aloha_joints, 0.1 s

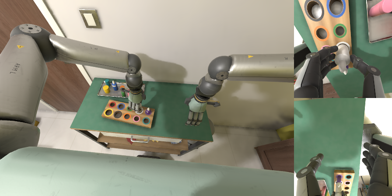R joints 104 45 -116 125 -72 0 -12, 415 -206 941, -2 0 -100, -100 0 2, 105, tips 0 -62 145, 23 60 147, 0 60 147, -23 60 147. L joints 96 24 -113 107 -68 -1 -29, 466 91 898, 0 -1 -100, 94 -35 0, 35, tips 0 26 145, 23 -21 146, 0 -27 147, -23 -21 146. Torso joints 778. Base. Head 5 56. Camera 126 5 1492, 55 5 -83, 9 -100 0
[1.670, 0.418, -1.974, 1.874, -1.186, -0.018, -0.499, 0.28, 0.000, 0.026, 0.145, 0.023, -0.021, 0.146, 0.000, -0.027, 0.147, -0.023, -0.021, 0.146, 1.812, 0.778, -2.017, 2.188, -1.252, -0.006, -0.203, 0.83, 0.000, -0.062, 0.145, 0.023, 0.060, 0.147, 0.000, 0.060, 0.147, -0.023, 0.060, 0.147, 0.778, 0.000, 0.000, 0.000, 0.088, 0.977]

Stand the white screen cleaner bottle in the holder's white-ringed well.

[1.671, 0.418, -1.974, 1.874, -1.186, -0.018, -0.498, 0.16, 0.000, 0.020, 0.143, 0.023, -0.021, 0.147, 0.000, -0.020, 0.145, -0.023, -0.020, 0.146, 1.812, 0.778, -2.017, 2.188, -1.252, -0.006, -0.203, 0.84, 0.000, -0.062, 0.145, 0.023, 0.060, 0.147, 0.000, 0.060, 0.147, -0.023, 0.060, 0.147, 0.778, 0.000, 0.000, 0.000, 0.088, 0.977]
